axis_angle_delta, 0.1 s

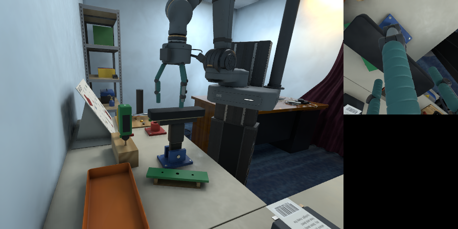R 409 -102 1039, 0 0 -100, -51 -86 0, 104. Base. Camera 908 242 1169, -78 -55 -28, -59 81 5

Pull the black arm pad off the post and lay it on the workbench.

position: 0.0 0.8 -2.3; rotation: -0.91 -0.15 0.37 0.1; gripper: 9.3
base: 0.0 0.0 0.0
